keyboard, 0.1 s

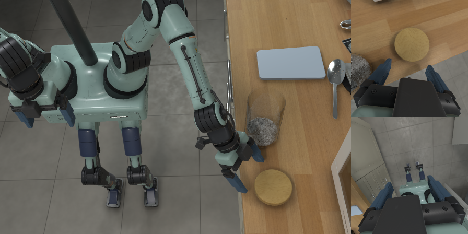R -380 764 530, 0 100 0, -100 0 2, 94. L 108 986 473, 45 85 -28, -53 0 -85, 94. Camera 1021, -8 82 56, 100 10 0

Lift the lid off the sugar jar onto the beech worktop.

L> a12 r19 w4
